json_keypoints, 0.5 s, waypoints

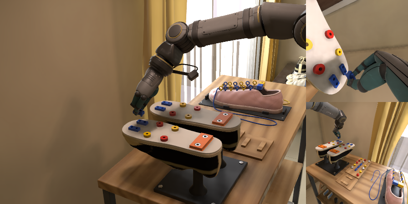R 637 179 207, 47 0 -88, 0 100 -1, 4, tips 13 26 104, 14 47 105, 5 37 53. Base. Camera 142 851 612, 50 -76 -42, -85 -53 -6
{"arm": {"points": [580.8, 180.0, 312.9, 636.8, 167.6, 206.8, 636.8, 191.2, 206.7], "thumb": [12.8, 26.0, 104.3], "index": [13.7, 47.1, 104.9], "middle": [5.5, 37.2, 53.2]}, "base": [0.0, 0.0, 0.000]}

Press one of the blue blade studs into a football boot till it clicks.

{"arm": {"points": [580.5, 200.2, 296.9, 636.8, 189.9, 191.0, 636.8, 209.9, 190.9], "thumb": [14.8, 43.0, 98.3], "index": [16.3, 32.5, 98.4], "middle": [5.4, 37.7, 52.7]}, "base": [-0.1, 0.1, 0.000]}
